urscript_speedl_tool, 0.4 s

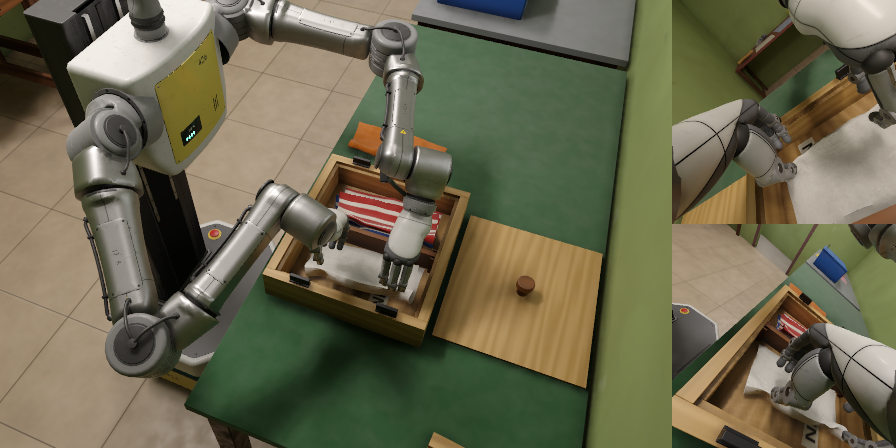R -15 976 726, -2 100 -5, 37 6 93, 32, tips 15 27 134, 25 75 135, 7 75 135, -11 75 131. L 130 975 668, -2 100 -5, 36 6 93, 32, tips 15 -27 134, 25 -75 136, 6 -74 136, -11 -75 131. Base. Camera 1064, 1 77 63, 100 -1 0

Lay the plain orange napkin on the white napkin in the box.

speedl(in_tool([0.003, 0.027, -0.060, -0.06, 0.00, 0.00]), a=5) # right
rq_move(177) # right
set_thumb([0.000, 0.000, 0.000]) # right
set_index([0.000, 0.000, 0.000]) # right
set_middle([0.000, 0.000, 0.000]) # right
set_ring([0.000, 0.000, 0.000]) # right
speedl(in_tool([0.004, 0.026, -0.060, -0.07, 0.01, 0.00]), a=5) # left
rq_move(177) # left
set_thumb([0.000, 0.000, 0.000]) # left
set_index([0.000, 0.000, 0.000]) # left
set_middle([0.000, 0.000, 0.000]) # left
set_ring([0.000, 0.000, 0.000]) # left
set_base([0.000, 0.000, 0.000])
